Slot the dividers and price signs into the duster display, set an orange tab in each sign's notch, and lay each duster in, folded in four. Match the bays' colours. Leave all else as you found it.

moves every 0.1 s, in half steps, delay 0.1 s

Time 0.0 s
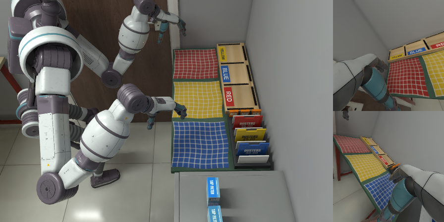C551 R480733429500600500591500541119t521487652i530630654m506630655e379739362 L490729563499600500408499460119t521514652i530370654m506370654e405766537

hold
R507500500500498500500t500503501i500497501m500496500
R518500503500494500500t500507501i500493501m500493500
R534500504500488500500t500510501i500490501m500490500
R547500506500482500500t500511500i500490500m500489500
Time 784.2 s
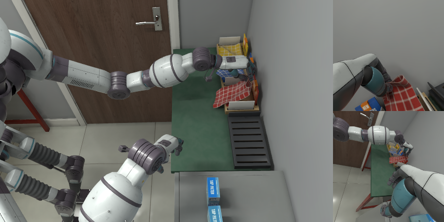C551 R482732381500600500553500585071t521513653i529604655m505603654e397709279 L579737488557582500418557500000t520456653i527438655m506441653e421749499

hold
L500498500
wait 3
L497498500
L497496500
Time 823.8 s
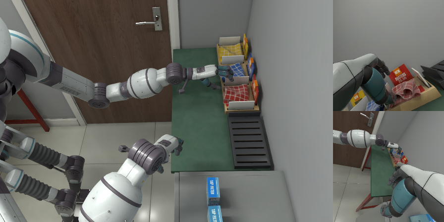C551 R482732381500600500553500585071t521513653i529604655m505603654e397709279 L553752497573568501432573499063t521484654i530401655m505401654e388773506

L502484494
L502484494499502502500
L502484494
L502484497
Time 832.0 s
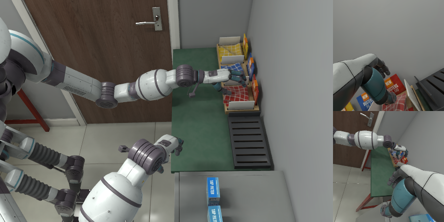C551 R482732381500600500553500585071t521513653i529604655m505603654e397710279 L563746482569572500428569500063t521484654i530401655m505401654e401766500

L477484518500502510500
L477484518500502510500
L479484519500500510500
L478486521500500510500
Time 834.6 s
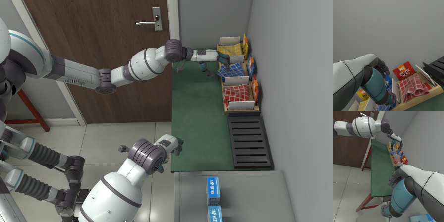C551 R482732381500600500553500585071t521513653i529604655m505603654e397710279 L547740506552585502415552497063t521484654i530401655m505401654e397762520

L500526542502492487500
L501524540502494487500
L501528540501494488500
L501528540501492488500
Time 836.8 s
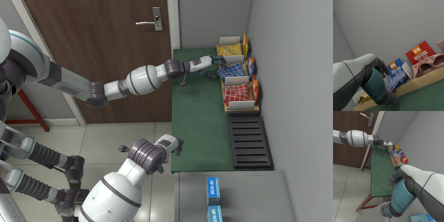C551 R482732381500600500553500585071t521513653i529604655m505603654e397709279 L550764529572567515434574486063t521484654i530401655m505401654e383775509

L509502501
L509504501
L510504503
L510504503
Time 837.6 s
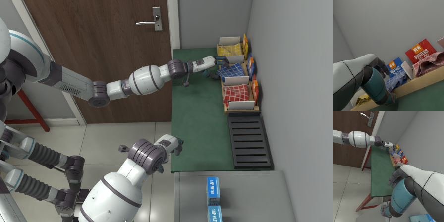C551 R482732381500600500553500585071t521513653i529604655m505603654e397709279 L554765530573567515435574486063t521484654i530401655m505401654e386773509

L504498508
L503498510
L503498510
L503496510
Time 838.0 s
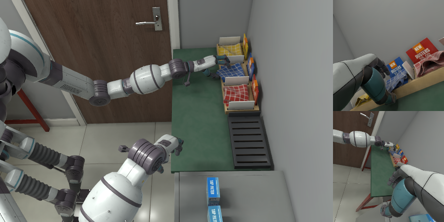C551 R482732381500600500553500585071t521513653i529604655m505603654e397709279 L555765532573567515435574486063t521484654i530401655m505401654e387772510

L501494508
L500494507
L500492507
L500492507
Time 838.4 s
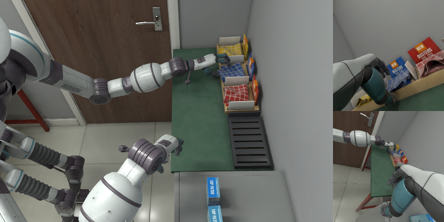C551 R482732381500600500553500585071t521513653i529604655m505603654e397709279 L556764534573567516435574486063t521484654i530401655m505401654e388771512

L499490504
L499490504
L501490506
L500494503
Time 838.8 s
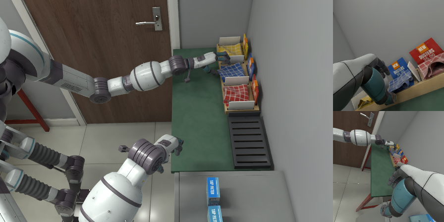C551 R482732381500600500553500585071t521513653i529604655m505603654e397709279 L556762535573567515435574486063t521484654i530401655m505401654e388771513

L500496503
L499496502
hold
L500500500
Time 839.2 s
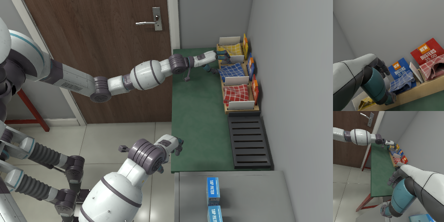C551 R482732381500600500553500585071t521513653i529604655m505603654e397709279 L556761536573567515435574486063t521484654i530401655m505401654e388770514

hold
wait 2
L502496501
L504490501500502500500
L506488502
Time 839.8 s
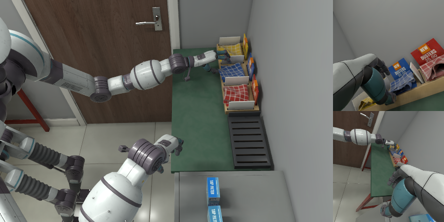C551 R482732381500600500553500585071t521513653i529604655m505603654e397709279 L556760536573567515435574486063t521484654i530401655m505401654e388770514

L508490503
L509492501
L510494500
L510496500
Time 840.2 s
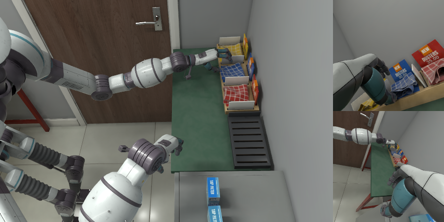C551 R482732381500600500553500585071t521513653i529604655m505603654e397709279 L558758536573567515434574487063t521484654i530401655m505401654e390768516

L509498501
hold
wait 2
L498500499t500497500i500504500m500503500
L496504499t500496500i500505500m500505500
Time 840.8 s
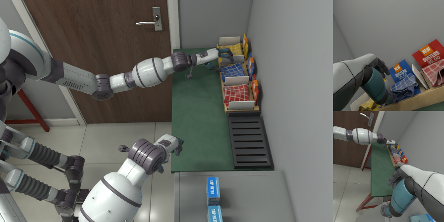C551 R482732381500600500553500585071t521513653i529604655m505603654e397709279 L559758536573567515435574487063t521484654i530401655m505401654e391768516

L496506499t500496500i500505500
L496504499t500496500i500505500m500505501
L496504499t500496500i500505500m500505501
L496506499t500496500i500506500m500505500
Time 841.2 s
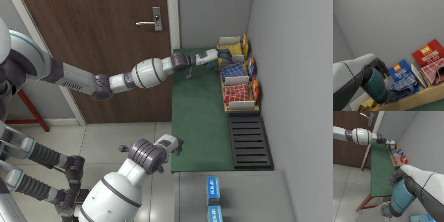C551 R482732381500600500553500585071t521513653i529604655m505603654e397709279 L558758536573567515435574487053t522480654i530406655m505406654e391768516

L496504499t500495500i500506500m500506500
L496504499t500495500i500506500m500506500
L496504499t500494500i500506500m500506500
L496504499t500494500i500506500m500506500
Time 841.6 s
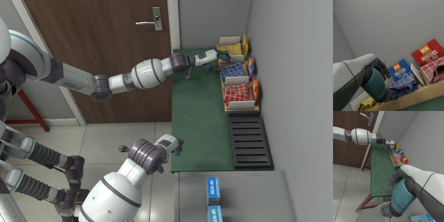C551 R482732381500600500553500585071t521513653i529604655m505603654e397709279 L557760536573567515435574487040t522475654i530414655m506413655e390769515

L497504500t499494500i500506500m500506500
L497506500t499494500i500506500m500506500
L496506499t500494500i500506500m500506500
L497506498t500494500i500506500m500506500
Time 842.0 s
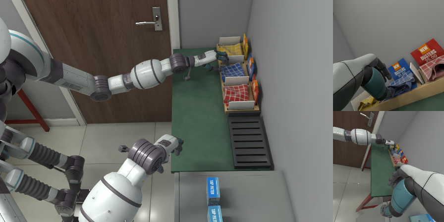C551 R482732381500600500553500585071t521513653i529604655m505603654e397709279 L557760536573567515435574487026t521468654i530421655m506421655e389769515

L497504498t500493500i500506500m500506500
L496504499t500493499i500506499m500506499
L496506499t500493499i500506499m500506499
L496506499t500494500i500506500m500506500
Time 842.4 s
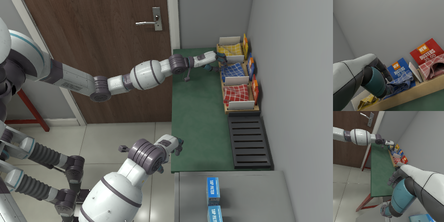C551 R482732381500600500553500585071t521513653i529604655m505603654e397709279 L556761535573567515435574487011t521460654i530429655m506428655e388770515

L496504499t500496500m500505500
L496504499t500496500i500505500m500505500
L496504499t500494500i500506500m500506500
L497504498
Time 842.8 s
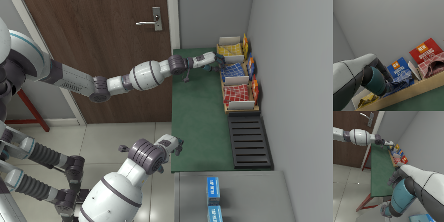C551 R482732381500600500553500585071t521513653i529604655m505603654e397709279 L555763535573567515434574487000t522455654i530434655m506435655e387771515

L498502499t500492499
Lt501490497i499508497m501504498
Lt502481494i499513495m501506497
Lt503472489i499519492m501509495
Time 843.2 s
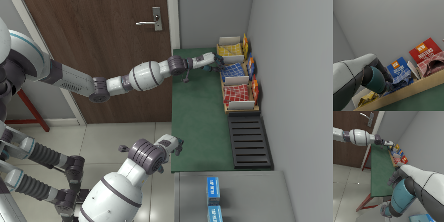C551 R482732381500600500553500585071t521513653i529604655m505603654e397709279 L554763535573567515435574487000t521454655i530436655m506438655e386771514

Lt503470488i499519492
Li497517493
Lt504470489
hold
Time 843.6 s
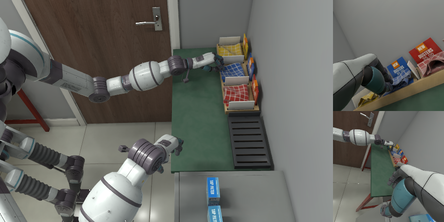C551 R482732381500600500553500585071t521513653i529604655m505603654e397709279 L554763535573567515435574487000t518454654i529439654m506440654e386771514

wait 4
L502500501
L502500504500504500500
L505498506500508500500
L507498510500508500500
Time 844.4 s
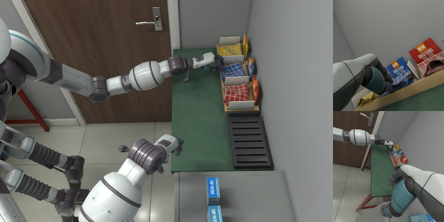C551 R482732381500600500553500585071t521513653i529604655m505603654e397709279 L555763535573567514434574488000t519454654i530439654m506440654e386771516

L506498509500508500500
L505500511499510502500
L505500511499510502500
L506500512500510500500
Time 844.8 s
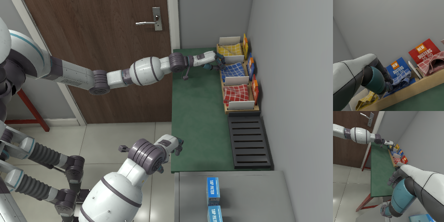C551 R482732381500600500553500585071t521513653i529604655m505603654e397710279 L556763537574567510434574492000t519454654i530439654m506440654e386766526

L507502510500512500500
L507498510500512500500
L507500507500512500500
L508502506497512500500
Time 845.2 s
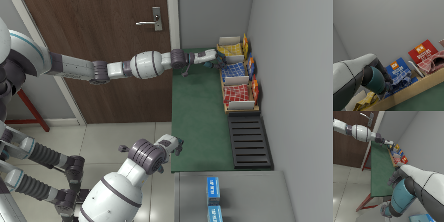C551 R482732381500600500553500585071t521513653i529604655m505603654e397709279 L557762539574567505433574497000t519454654i530439654m506440654e386758537

L507502510497512500500
L505500511500510500500
L503502510500508500500
hold
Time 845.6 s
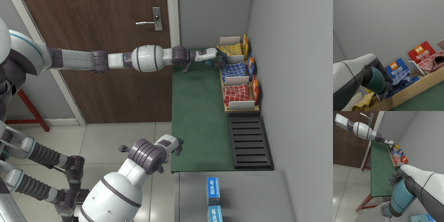C551 R482732381500600500553500585071t521513653i529604655m505603654e397709279 L559763541574567499433574502000t519454654i530439654m506440654e388749548

hold
hold
hold
L500498500
L502494501
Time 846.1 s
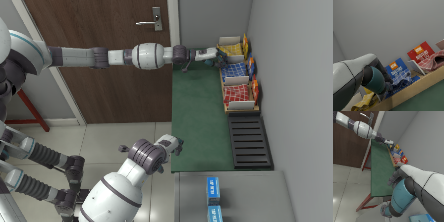C551 R482732381500600500553500585071t521513653i529604655m505603654e397709279 L559763542574567497433574502000t519454654i530439654m506440654e388746551

L502490501
L502488501
L503490502
L503490502
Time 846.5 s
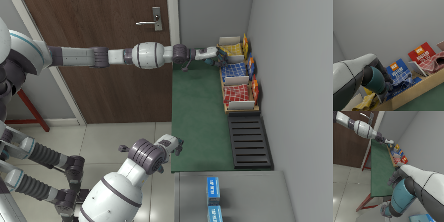C551 R482732381500600500553500585071t521513653i529604655m505603654e397709279 L559761542574567497433575503000t519454654i530439654m506440654e388745551

L503490502
L504490501
L504488501
L504490501502500501500
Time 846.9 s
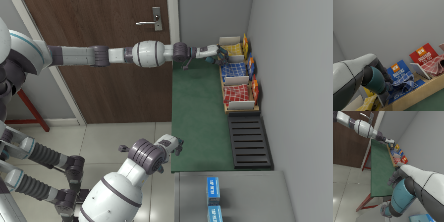C551 R482732381500600500553500585071t521513653i529604655m505603654e397709279 L560758542574567497433575503000t519454654i530439654m506440654e389744552

L504490501
L504488501
L503488502
L505488503
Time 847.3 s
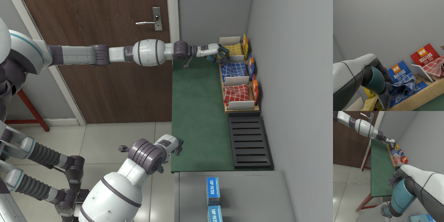C551 R482732381500600500553500585071t521513653i529604655m505603654e397709279 L561756542574567498433574503000t519454654i530439654m506440654e390742552

L506490502
L504490501
L504492501
L506490502
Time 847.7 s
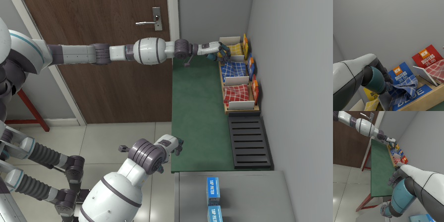C551 R482732381500600500553500585071t521513653i529604655m505603654e397709279 L562754543574567498433574503000t519454654i530439654m506440654e391741553

L503492502
L502496501
hold
hold
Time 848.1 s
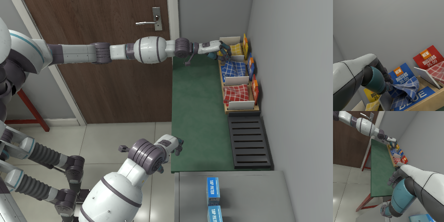C551 R482732381500600500553500585071t521513653i529604655m505603654e397709279 L563753543574567498433574503000t519454654i530439654m506440654e392740553

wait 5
L500504500
L499508502
L499512502
L500512503
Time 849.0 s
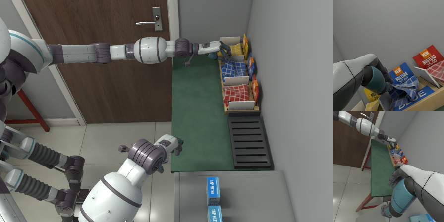C551 R482732381500600500553500585071t521513653i529604655m505603654e397709279 L563753543574567498433574503000t519454654i530439654m506440654e392740553

L499512502
L499510502
L499512502499500502500
L499510502
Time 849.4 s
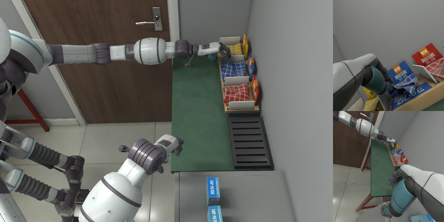C551 R482732381500600500553500585071t521513653i529604655m505603654e397709279 L563756544574567498433574503000t519454654i530439654m506440654e392740553

L499512502
L499512502
L499512502
L499512502
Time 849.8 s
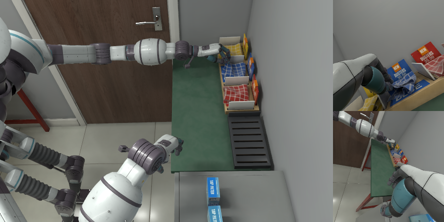C551 R482732381500600500553500585071t521513653i529604655m505603654e397709279 L563758544574568497433574503000t519454654i530439654m506440654e392741553

L500512500
L500510500
L499510502
L499512502498500499500
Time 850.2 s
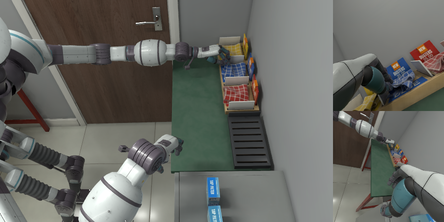C551 R482732381500600500553500585071t521513653i529604655m505603654e397709279 L563761544574567497433574503000t519454654i530439654m506440654e392741552

L499512502
hold
hold
hold
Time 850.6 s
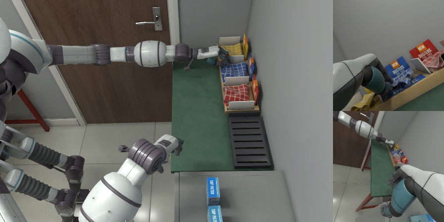C551 R482732381500600500553500585071t521513653i529604655m505603654e397709279 L562763545574567497433574502000t519454654i530439654m506440654e391742552

L501498498t505472489i498515493m501507496
L503496500t504486494i499501499m500496498
L504494501t503507498i501485501m500487499
L504496501t503519500i502478501m500472502
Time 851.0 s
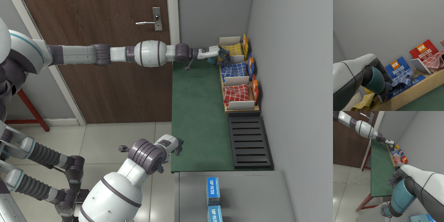C551 R482732381500600500553500585071t521513653i529604655m505603654e397709279 L563762544574567497433574502000t519453653i528436655m505437653e392741552

L501496498t502522500i501476499m501476501
L498496499t500515501i500485499
L497496500t500505500i500494499m500496499
L497496500i500499500
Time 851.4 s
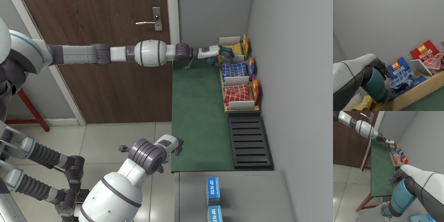C551 R482732381500600500553500585071t521513653i529604655m505603654e397709279 L563761544574567497433574502041t521472653i530412654m506411654e392741552

L497496500
L497496500m500501500
L497496500
L497496500
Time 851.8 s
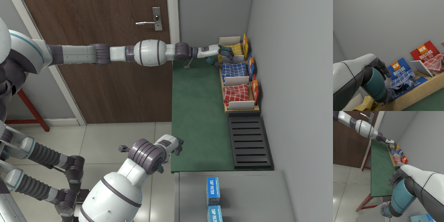C551 R482732381500600500553500585071t521513653i529604655m505603654e397709279 L562760544574567497433574502041t521473653i530411654m506411654e391741552

L497496500
L497498500
L494500501
L492500501
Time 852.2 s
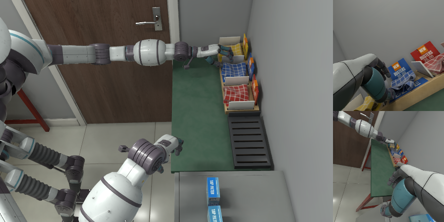C551 R482732381500600500553500585071t521513653i529604655m505603654e397709279 L562760545574567497433574502041t521473653i530411654m506412654e391741553

L490500500
L490498500
L490498500
L490500500
